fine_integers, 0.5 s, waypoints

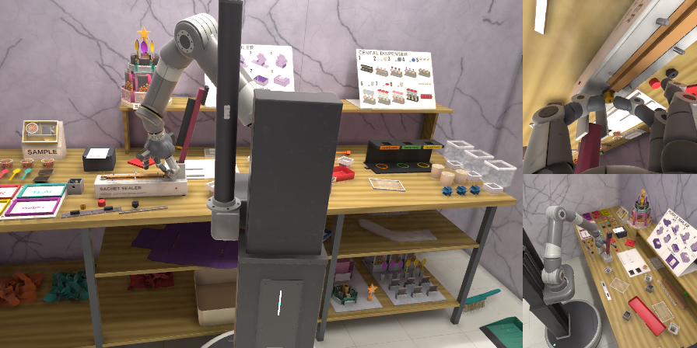R 468 384 89, 32 -11 -94, 68 71 15, 12, tips 0 -20 159, 30 94 177, 0 15 161, -30 98 175. Base. Camera -1008 149 739, 91 -8 -40, -6 -100 7
46847,38448,8858,10729,25778,275,1204,0,-1989,15856,3034,9446,17662,0,1545,16134,-3034,9770,17501,0,0,0

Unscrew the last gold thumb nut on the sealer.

47003,38405,8833,22356,17197,-2208,1726,0,-2137,15864,3034,11677,16372,0,1952,16030,-3034,12068,16022,-7,0,8
